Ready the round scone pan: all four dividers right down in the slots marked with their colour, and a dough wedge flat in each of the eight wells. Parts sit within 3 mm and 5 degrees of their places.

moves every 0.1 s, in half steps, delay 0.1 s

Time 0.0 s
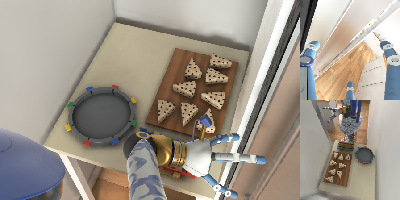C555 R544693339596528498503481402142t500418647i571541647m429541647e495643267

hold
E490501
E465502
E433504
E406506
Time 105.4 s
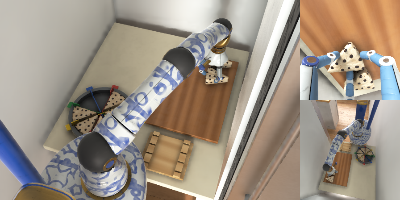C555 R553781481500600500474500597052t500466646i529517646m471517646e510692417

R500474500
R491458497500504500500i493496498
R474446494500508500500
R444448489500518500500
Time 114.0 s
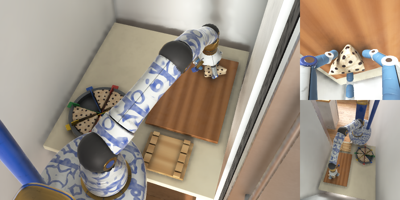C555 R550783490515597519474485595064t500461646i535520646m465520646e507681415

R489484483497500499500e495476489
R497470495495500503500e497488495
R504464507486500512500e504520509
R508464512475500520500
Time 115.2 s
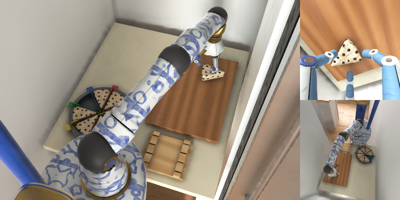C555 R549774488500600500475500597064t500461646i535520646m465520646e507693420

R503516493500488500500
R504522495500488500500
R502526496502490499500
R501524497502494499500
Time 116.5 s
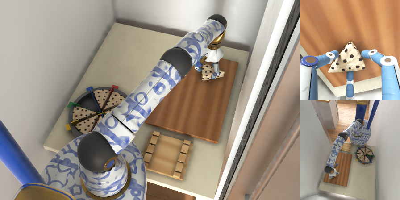C555 R550781487501600500466500594056t500465646i532518647m469518646e509695420

Rt500504499i493496498m507496498
Rt500505499
R500496500
R500482500t500505499
R497466499
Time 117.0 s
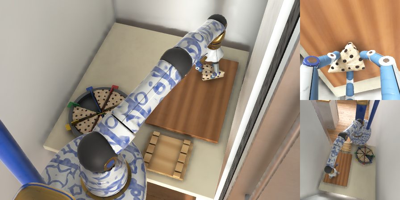C555 R550781487501600500466500594052t500467646i530517646m471517646e509695420

R484452494
R463446489500504500500
R426454480498510501500
R395466470498514501500
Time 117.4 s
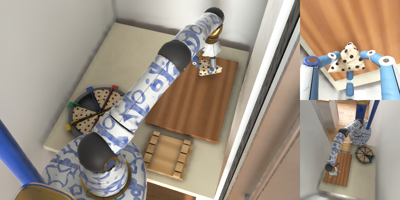C555 R541770485501600500469500595051t500467646i530517646m471517646e505680416

R380478466500514500500
R375484466500516500500
R374488467498516501500
R374490467498516501500
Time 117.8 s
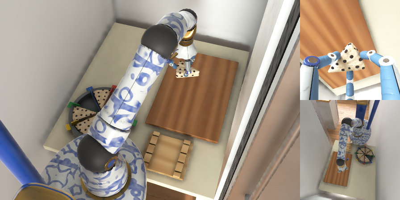C555 R518767478501600501479500598051t500467646i530517646m471516646e497665412

R374492465499516503500
R375492466499516503500e447456483
R375494466498514501500
R377498468498514501500
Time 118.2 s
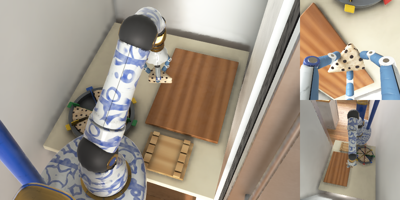C555 R488765469501600501492499600051t500467646i530517646m471516646e480650407

R377498468498516501500
R377500468498516501500
R375502466498516501500
R375502466499514503500
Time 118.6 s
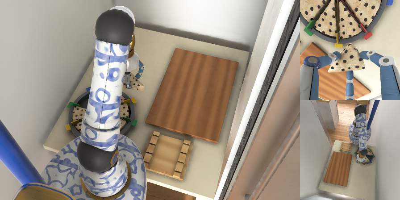C555 R464765463501600500502500600050t500467646i529517646m471516646e470646405

R377504468499514503500i494495499
R378508467498516501500
R385512469500514500500
R397514473500512500500
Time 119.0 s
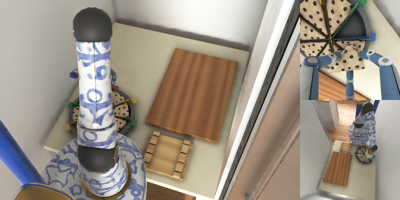C555 R437767455500600500514500599050t500467646i529516647m472516646e457643404

R426516480498510501500
R456518489
R482512495501502502500
hold
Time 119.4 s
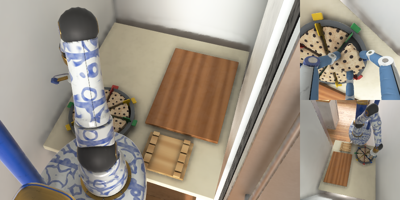C555 R423771451500600500519500598050t500467646i529516647m472516646e448645406

hold
hold
R500512500
R498526501501498502500
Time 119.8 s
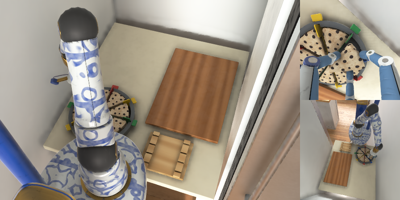C555 R423771451500600500519500598050t500467646i529516647m472516646e448645406

R499534503
R500536500
R502530499
R502520499
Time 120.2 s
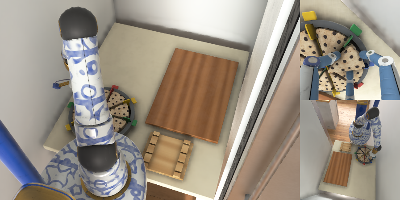C555 R423779451499600500519500598050t500467646i529516647m472516646e447648411

R500508500
hold
hold
R501498502
R499500503
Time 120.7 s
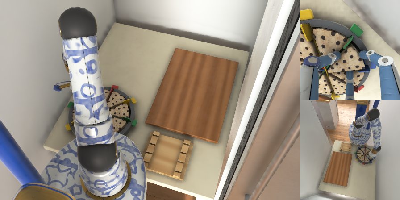C555 R423781451499600501519500598050t500467646i529516647m472516646e446650413

R499500503
hold
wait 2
R500498500t500502500i497498499m502499500
R500496500t500499500i500500501m500500501
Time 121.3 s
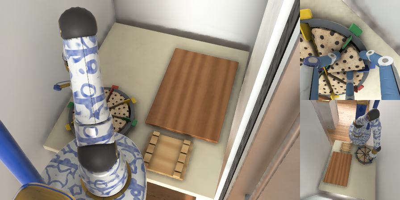C555 R423781452499600501519500598050t500467646i529516647m472516646e446650413

R500494500i501501500m499501500
R502490499t500498500i502501500m499501500
R500482500t500498500i503502499m498501499
R500474500t500497500i502502500m497501500
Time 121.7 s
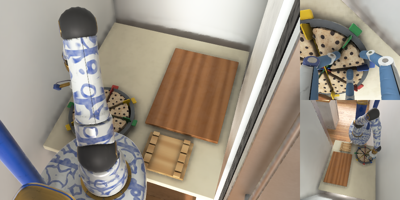C555 R423779452499600501519499598053t500466646i531517647m471517646e447649411

R500482500m498501500
hold
R500500500
hold
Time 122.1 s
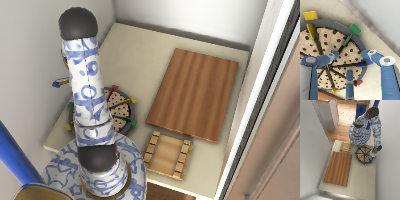C555 R423776452499600501519499598057t500463646i532518647m469518646e447647410

R500496500t500502501i497498500m502499501
R503484498t500508501i495497500m504498501
R513472494500502500500t500504500m504498500
R542462484499508498500t500506500i495497500m505497500
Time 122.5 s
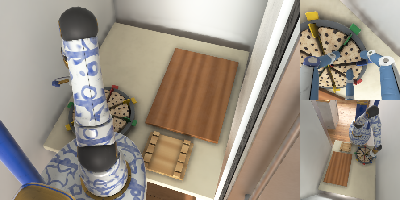C555 R424774452499600501519499598050t500468647i529517647m471517647e447647409

R571462473497514499500t500502499i499499499m502499499
R595480465498518501500t500510497i490494496m511494496
R607500459499522498500t500502500i498499500m502499500
R604516461499522498500t500507498i490495497m509495497
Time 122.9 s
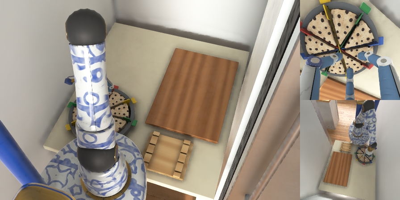C555 R443769445499600500532500595034t500475645i522512645m479512645e456640398

R592526464499518498500t500515494i481489491m519489491
R562528474499512498500t500498501i502501501m498501501
R534524486499506498500
R514514495
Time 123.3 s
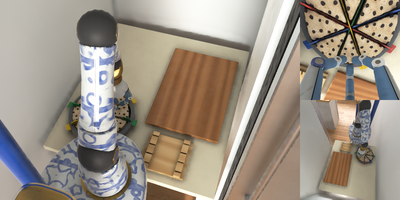C555 R458774439500600500541500591027t500477645i518510644m482510644e462641399

hold
hold
hold
R500512500
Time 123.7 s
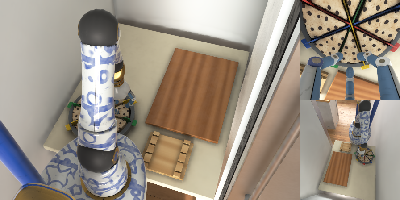C555 R458775439500600500541500591038t500473647i523513646m477513646e462641400

R501524502
R501526502
R500520500
R500512500
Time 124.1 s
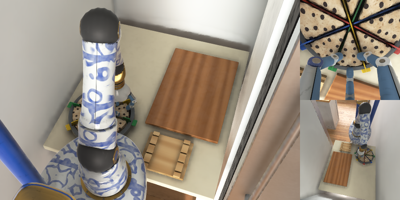C555 R459779439500600499541501591038t500473647i523513646m477513646e462643403

R500506500
R502504499
R503502501500502500500
R504500499500504500500
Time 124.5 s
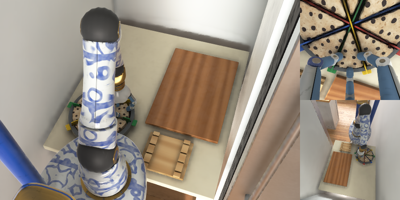C555 R459781439500600500541500591038t500473647i524513646m477513646e462644405

R504500499500504500500
R503500501500504500500
R503500501i500501501
R503500501
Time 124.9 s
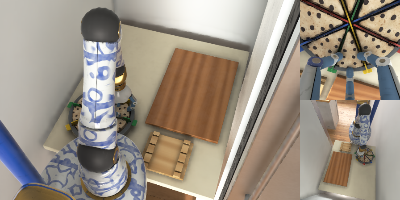C555 R459781439500600500544500590038t500473647i524513646m477513646e462644405

R503498501
R500494500i499500500
R500488500
R500474500e506486477
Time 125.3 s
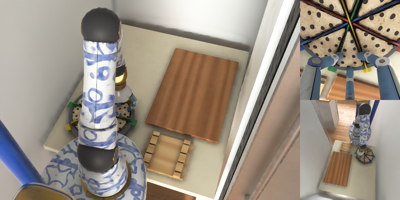C555 R460780440500600500544500590039t500473647i524514647m477513646e462644405

R498464501e505482468
R499476498
R500492500
hold
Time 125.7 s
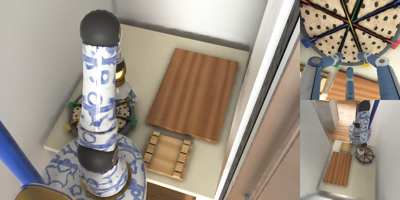C555 R459775439500600500544500590039t500473647i524514647m477513646e463641400

hold
R498484501502504499500t500497500i502501499m497502500
R495464503504510499500t500492500i507504499m492505500
R487444509511524502500t500487500i512506500m488507501
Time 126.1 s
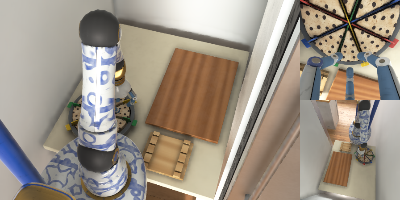C555 R459772440501600501546499589041t500471647i524515647m475514646e462640398

R478432515518540505500t500483500i515508500m485509500
R470428520524556508500t500482500i516509500m484509500
R465432526528566513500t500482500i517510500m484510500
R463440528528570517500t500482500i517510500m483510500
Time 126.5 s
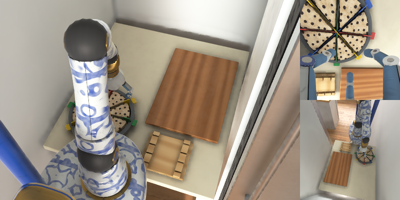C555 R454758444499599516573490568079t500451647i541523647m459524647e458634384

R464448529531570520500t500482500i517510500m483510500
R466456528527564523500t500481500i516509500m484509500
R470464523525556522500t500482500i516509500m484509500
R478474517517540518500i512507500m488507500
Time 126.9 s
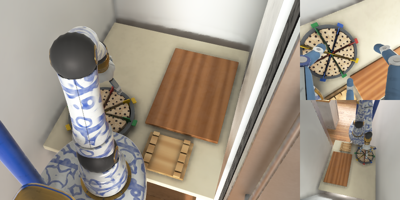C555 R446746451497592539598496518133t500425647i564537647m436537647e453631369

R487486509511524512500t500494500
R495494506506510505500t500497500
hold
hold
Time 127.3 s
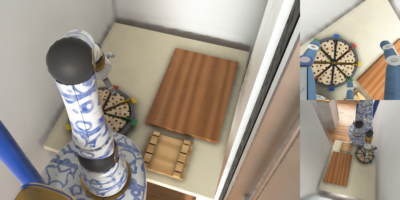C555 R444744452496590544600501507142t500418647i571541647m429541647e452630367

R500500500500500500500
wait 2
R497488499499496498500t500503500i498499500m502498500
R493480500499486496500t500509500i493496500m507496500
R483490500498468489500t500512499i490494499m510494499
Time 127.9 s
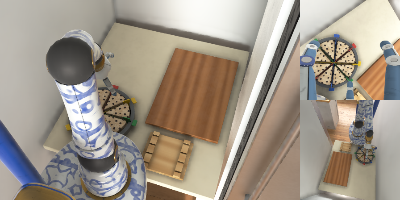C555 R443743452496590544600500508142t500418647i570541647m430541647e452630366

R474508501494450485500t500510499i491495499m509495499
R466530504489436481500t500508499i492495499m508495499
R462548504487428480500t500506500i490494500m510494500
R459560504484426480500t500505500i490494500m510494500
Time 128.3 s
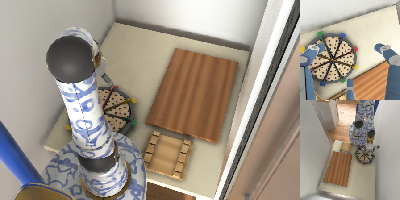C555 R438744452492592538591490541120t500431646i559534647m441534647e452631370

R459566504481428479500t500506500i489494500m511494500
R461570503477428480500t500507500i490494500m510494500
R462574504475432481500t500508500i490494500m510494500
R466570504476440482500t500508500i490494500m510494500
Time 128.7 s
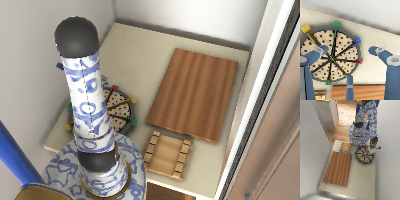C555 R429759452492598519553488584097t500439646i547527647m453527647e451636390

R471564503478452486500t500509500i490494500m510494500
R479548502484468491500t500509500i489494500m511494500
R489532502491482494500t500509500i489494500m511494500
R497514499t500511500i489494500m511494500
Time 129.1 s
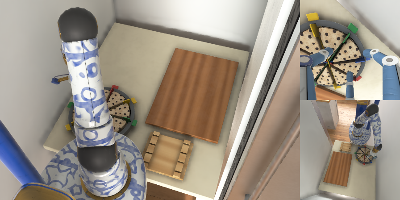C555 R423773453499600501517499599068t500451647i534519647m467519647e447647409

R500504500500498500500t500512500i495497500m505497500
Rt500512500i495497500m505497500
Rt500512500
Rt500504499i493496498m507496498
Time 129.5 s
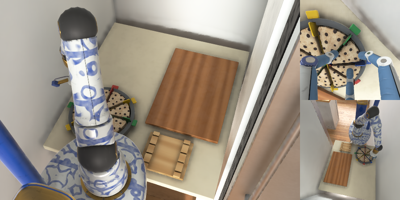C555 R423775453500600500515500599046t500465647i525515647m475515647e447647410

Rt500501500i499500500m501500500
Rt500503500
Rt500512497i488493495m512493495
Rt500500501i501500500m499500500
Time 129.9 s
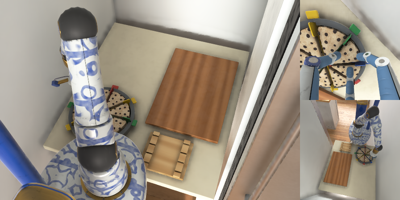C555 R423775453500600500515500599040t500469646i523513646m477513646e447647410

Rt500500501m497501501
hold
Ri504502501
hold
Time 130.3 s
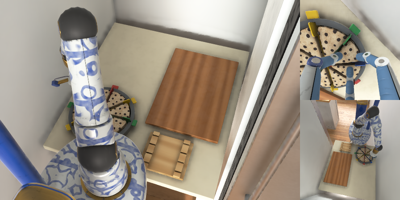C555 R423775453500600500515500599037t500472647i522513646m477513646e447647410

hold
hold
R498512497
R495526496
R496526498e498514518
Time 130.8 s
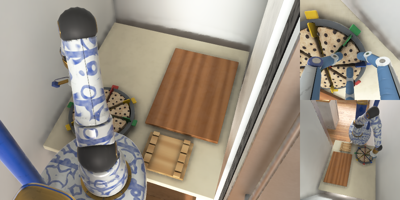C555 R422777452500600500515500599039t500472647i524513646m476513647e446648410

R499520498
R502512499
R502508499
R500504500500506500500
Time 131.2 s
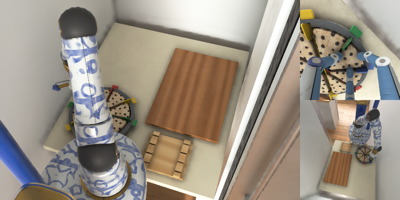C555 R422780452500600500515500599039t500472647i524513646m476514647e446650413

R499502498500510500500
R501502497500510500500
R501500497500510500500m501500500
R501500497500512500500
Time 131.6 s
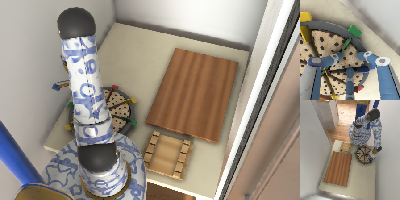C555 R422781452500600500521500598039t500472647i524513646m476514647e445650413

R501500497500512500500
R501500497500512500500
R500500500500510500500
R500500500500506500500
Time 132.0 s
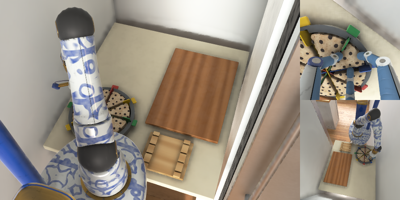C555 R422781451500600500531500595039t500472647i524513646m476514647e444650413

R500498500
R499494498m500499500
R500488500
R502474499
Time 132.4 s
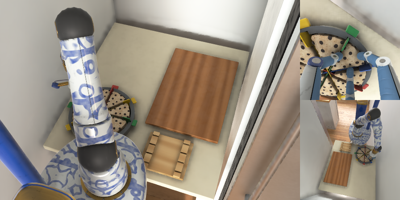C555 R422779451500600500531500595039t500472647i524513646m476514647e444649412

R502464499
R500474500
hold
hold
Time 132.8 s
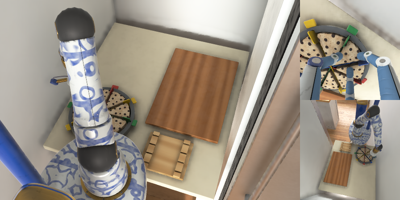C555 R422774451500600500531500595039t500472647i524513646m476514647e445646409

hold
R499514498500488500500
R496528498500478500500
R499528498500484500500
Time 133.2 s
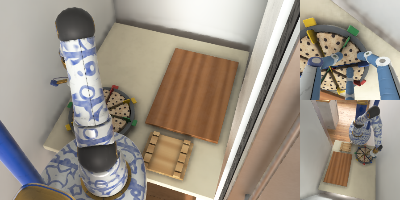C555 R422777451500600500526500597039t500472647i524513646m476514647e445647409

R499520498
R502514499
R500510500
R501504502
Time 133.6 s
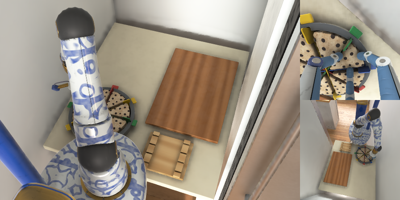C555 R422781451500600500521500598039t500472647i524513646m476514647e444650413

hold
R504502502498498501500i500501501
R504502502
R505502504
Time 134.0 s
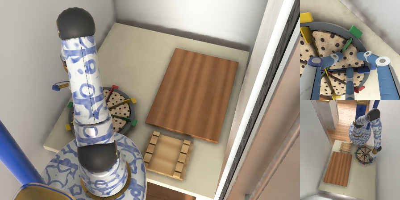C555 R422781451500600500520500598039t500472647i524513646m476513647e445650413

hold
R504500502
R501498502
R501494502i499501500
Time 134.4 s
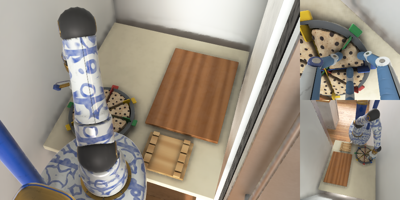C555 R423781452500600500520500598039t500472647i524514647m476513647e445650413

R500488500
R500474500
R500464500
R500476500i500499500
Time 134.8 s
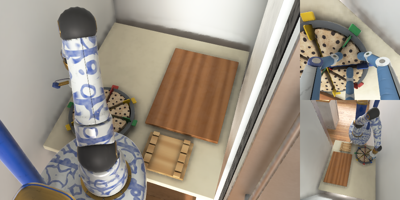C555 R423777452500600500520500598039t500472647i524514647m476513647e446649411

R500492500
R500500500
hold
R500496500t500498500i502501500m498501500
